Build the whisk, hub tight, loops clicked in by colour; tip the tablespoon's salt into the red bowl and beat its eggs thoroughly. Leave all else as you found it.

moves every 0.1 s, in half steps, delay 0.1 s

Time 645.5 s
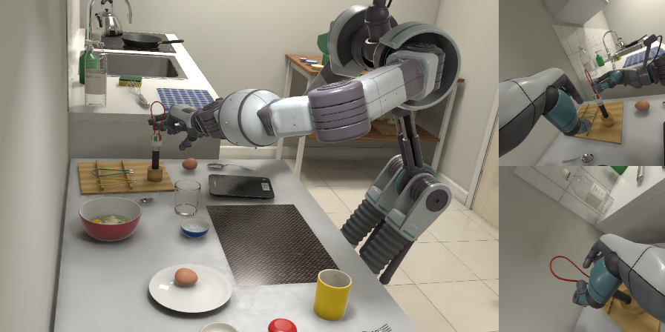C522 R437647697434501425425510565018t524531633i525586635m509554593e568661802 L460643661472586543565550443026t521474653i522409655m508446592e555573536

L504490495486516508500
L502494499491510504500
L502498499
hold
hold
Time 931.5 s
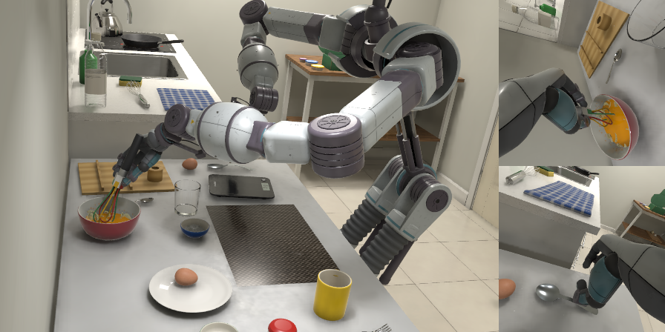C522 R503675749477597497486500599017t524532633i525585635m509554593e513568819 L430659612445577467546495411021t522467653i530427654m506423654e557594538

hold
hold
hold
hold
hold
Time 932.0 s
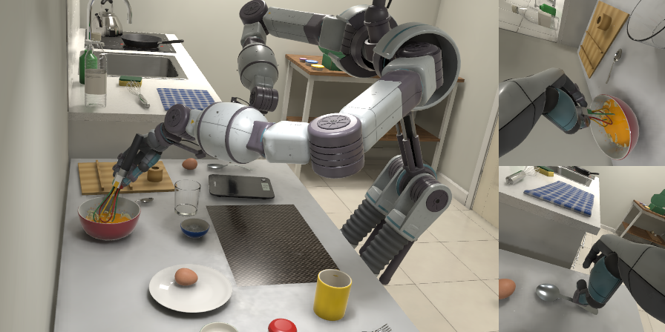C522 R503675749477597497486500599017t524532633i525585635m509554593e513568819 L430659612445577467546495411021t522467653i530427654m506423654e557594538

hold
hold
hold
hold
hold
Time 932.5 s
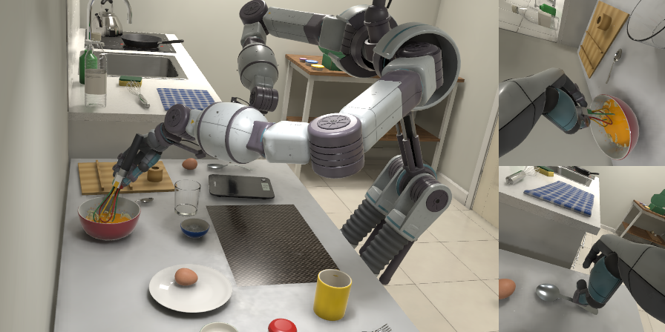C522 R503675749477597497486500599017t524532633i525585635m509554593e513568819 L430659612445577467546495411021t522467653i530427654m506423654e557594538

hold
hold
hold
hold
Lt502468489m501516493
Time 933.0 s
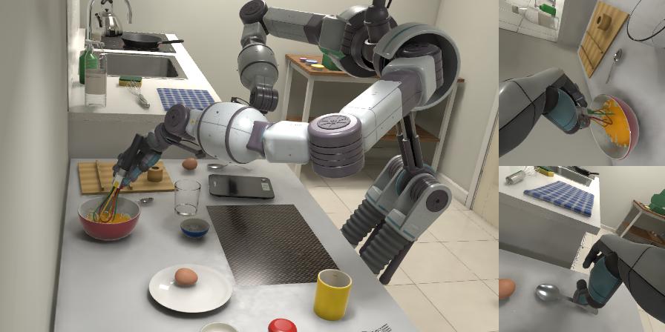C522 R503675749477597497486500599017t524532633i525585635m509554593e513568819 L430659612445577467546495411021t522467653i530427654m506423654e557594538

hold
hold
hold
hold
hold
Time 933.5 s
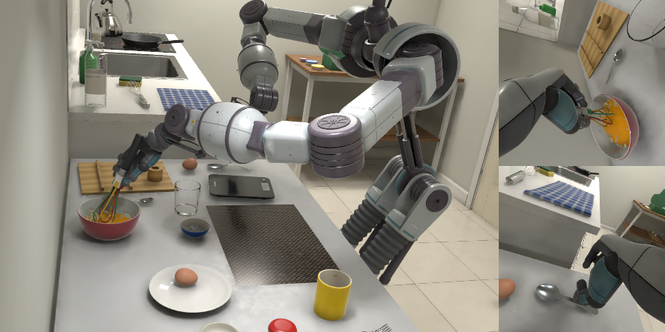C522 R503675749477597497486500599017t524532633i525585635m509554593e513568819 L430659612445577467546495411021t522467653i530427654m506423654e557594538

hold
hold
hold
hold
hold
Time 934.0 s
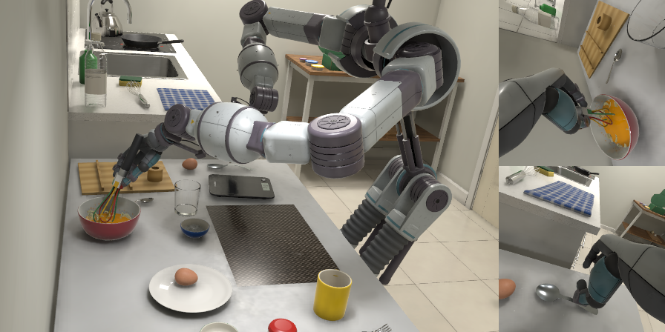C522 R503675749477597497486500599017t524532633i525585635m509554593e513568819 L430659612445577467546495411021t522467653i530427654m506423654e557594538

hold
hold
hold
hold
hold
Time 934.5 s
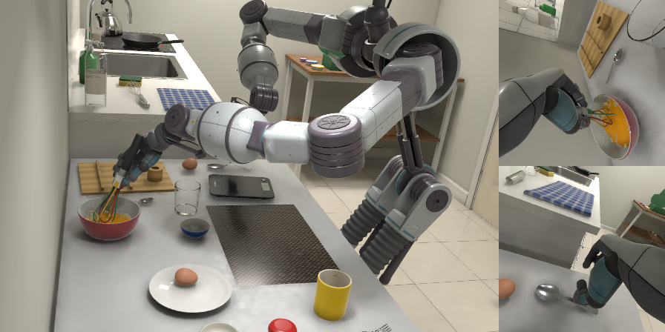C522 R503675749477597497486500599017t524532633i525585635m509554593e513568819 L430659612445577467546495411021t522467653i530427654m506423654e557594538

hold
hold
hold
hold
hold
